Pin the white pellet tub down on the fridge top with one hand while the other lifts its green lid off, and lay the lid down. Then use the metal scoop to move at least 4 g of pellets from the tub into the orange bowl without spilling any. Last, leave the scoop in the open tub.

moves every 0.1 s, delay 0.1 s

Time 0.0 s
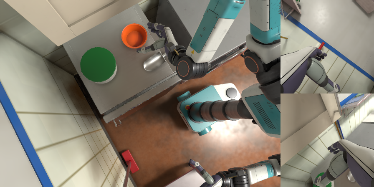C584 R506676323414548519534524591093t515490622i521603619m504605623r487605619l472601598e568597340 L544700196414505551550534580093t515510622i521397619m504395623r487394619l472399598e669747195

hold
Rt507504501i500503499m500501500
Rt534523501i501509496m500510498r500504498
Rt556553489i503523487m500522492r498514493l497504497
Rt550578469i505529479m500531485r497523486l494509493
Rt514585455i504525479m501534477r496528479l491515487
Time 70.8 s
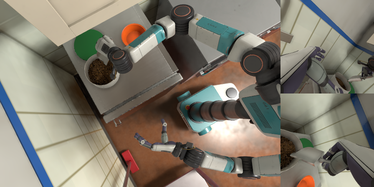C584 R461735335506590544412485544008t515535621i523558622m504558623r492529564l483531557e547704355 L510726239452526584588513546093t520520618i524383611m505393622r487395620l472398598e628749191

R503501502499484505500
R501503500499484503500t500523490m501485492
R498514496503487499500
R495525493507491495500
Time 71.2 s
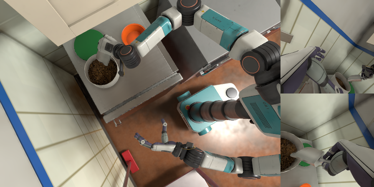C584 R461736336491590543405480523008t515535622i523557622m504558623r492529564l483531557e552700363 L511726239452526584588513546093t520520618i524383611m505393622r487395620l472398598e628749191

R493531491510495492500
R493531491510498492500
R495526492507500494500
R498520495505500496500
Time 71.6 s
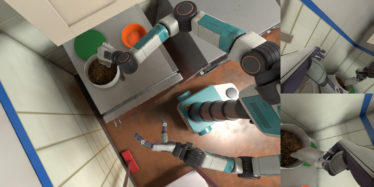C584 R459749332498584555402488515008t515535622i523557622m504558623r492529564l483531557e548709353 L510726239452526584588513546093t520520618i524383611m505393622r487395620l472398598e628749191

R500517498503500498500t499523489
R500517500
R500517499
R499516498499500501500
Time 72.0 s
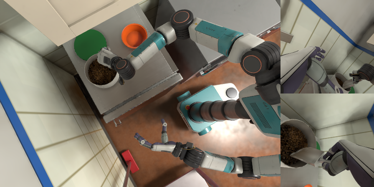C584 R458757332500582558402490515008t514535621i523557622m504558623r492529564l483531557e548713350 L510726239452526584588513546093t520520618i524383611m505393622r487395620l472398598e628749191

R497514495494500505500
R495512492490500508500
R496511495487500511500t502524489m502484491
R499511499486500512500e513499514
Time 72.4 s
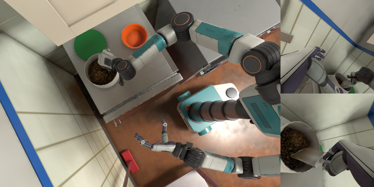C584 R456763329494587550403484516007t512534621i523554621m504558623r492529564l483531557e551715351 L511726239452526584588513546093t520520618i524383611m505393622r487395620l472398598e628749191

R502511502485499512500i499498499m499485492
R504510503485499512500t504525489i499499500m495488494
R504509504485500512500t505526488m496487493
R504507504485500513500t507525489m499485492
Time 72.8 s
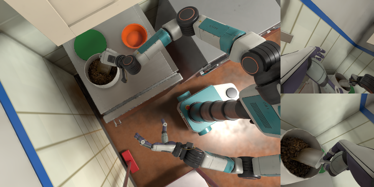C584 R457767330478592531406471520007t510534621i522553621m506559623r492529564l483531557e558714358 L511726239452526584588513546093t520520618i524383611m505393622r487395620l472398598e628749191

R505505505486500513500
R506504506486500512500
R506503507486500512500
R506502508486501512500e522506509
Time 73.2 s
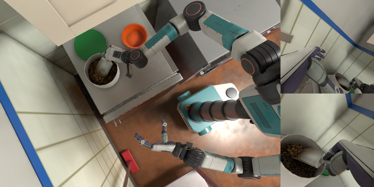C584 R458770332462592511413460527007t512535621i522554621m507559623r492529564l483531557e567715364 L510726239452526584588513546093t520520618i524383611m505393622r487395620l472398598e628749191

R507502508486501512500e524509506
R508502509486500512500t506524489m498483491
R508501509486500512500
R507501508487500512500
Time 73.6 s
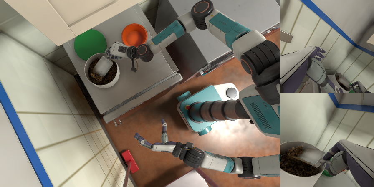C584 R461771334446584493420452537007t513535621i522555621m509559623r492529564l483531556e578721365 L510726239452526584588513546093t520520618i524383611m505393622r487395620l472398598e628749191

R506500508487501512500
R506500507486501512500t504524490i499493498m495481492
R505501505486500512500t502517492i499492497m497491497r500500499e526533473
R504501504487500512500t499492504i502502501m499506503r499502514l500501514e523535465
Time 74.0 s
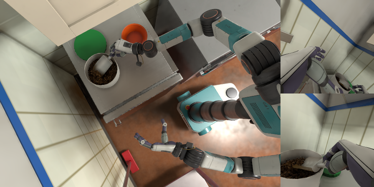C584 R463770337433570477429448548000t516545618i522554621m508551620r492529564l483531557e590733357 L510726239452526584588513546093t520520618i524383611m505393622r487395620l472398598e628749191

R503500504487501512500t499496504i502499500
R502500503487501512500t499498503
R501500500489500510500t500502501i500497499l500501504
R500501498494500505500t501509496i499496499m499493498r500500498l500501500
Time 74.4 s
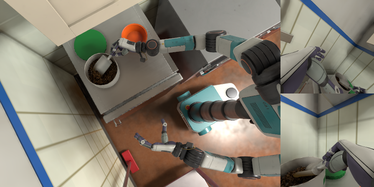C584 R463769338422552465438447558000t515542622i524553621m507557623r491531578l482532569e596749335 L511726239452526584588513546093t520520618i524383611m505393622r487395620l472398598e628749191

Rt503518491i497491497m499488495r501499496l501500497
Rt504524486i497488495m499486493r501499496l502499496
R500500501t502514493i498493497m499492496r500499496l502500496
Rt501504498i499498499m498498499r500499496l502500496
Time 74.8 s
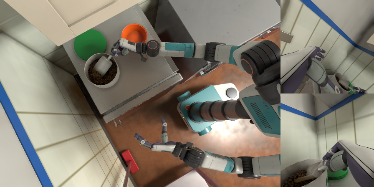C584 R463769338421549463440447560000t516546620i524552620m509552622r492530575l483531566e596750333 L510726239452526584588513546093t520520618i524383611m505393622r487395620l472398598e628749191

Rt500499500i499500500m498500501r500499496l501499496
Ri500499500r500499496l500499496
Rr500499496l500500499
Rr500500497l500500501
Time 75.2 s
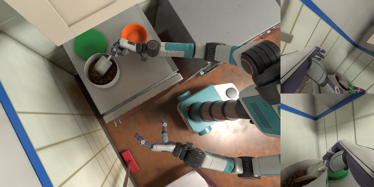C584 R463769338421549463440447560000t515544621i524553621m506554623r492529570l483531561e596750333 L510726239452526584588513546093t520520618i524383611m505393622r487395620l472398598e628749191

Rt500502499l500500502
Rm500498499r500501499l500500502
Rl500501502
Rt501502500
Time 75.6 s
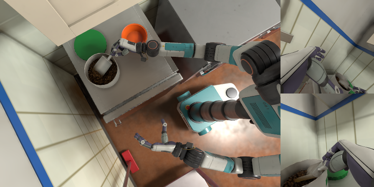C584 R463769338421549463440447560000t515544620i524553621m506553623r492529570l483531562e596750333 L510726239452526584588513546093t520520618i524383611m505393622r487395620l472398598e628749191

Rt500503500i499498499r500500499l500500502
hold
Rt501502499
Rt501502499
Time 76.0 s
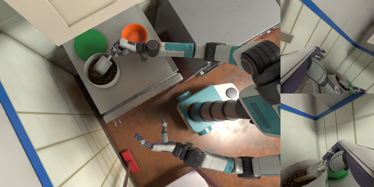C584 R463769338421549463440447560000t515544621i524553620m507553623r492530570l482531563e596750333 L510726239452526584588513546093t520520618i524383611m505393622r487395620l472398598e628749191

hold
hold
hold
hold
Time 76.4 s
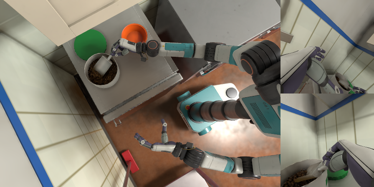C584 R463769338421549463440447560000t515544621i524553620m507553623r492530570l482531563e596750333 L510726239452526584588513546093t520520618i524383611m505393622r487395620l472398598e628749191

hold
hold
hold
hold
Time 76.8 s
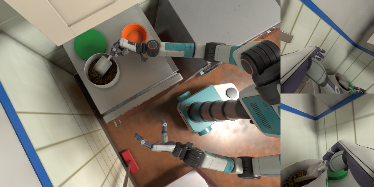C584 R463769338421549463440447560000t515544621i524553620m507553623r492530570l482531563e596750333 L510726239452526584588513546093t520520618i524383611m505393622r487395620l472398598e628749191

hold
hold
hold
hold
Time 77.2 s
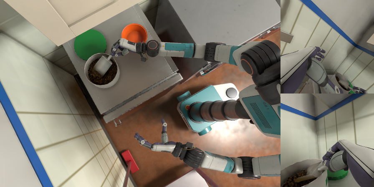C584 R463769338421549463440447560000t515544621i524553620m507553623r492530570l482531563e596750333 L510726239452526584588513546093t520520618i524383611m505393622r487395620l472398598e628749191

hold
hold
hold
hold
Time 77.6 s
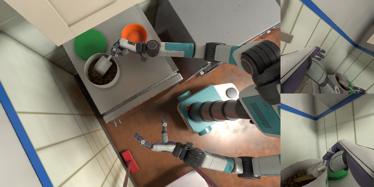C584 R463769338421549463440447560000t515544621i524553620m507553623r492530570l482531563e596750333 L510726239452526584588513546093t520520618i524383611m505393622r487395620l472398598e628749191

hold
hold
hold
hold
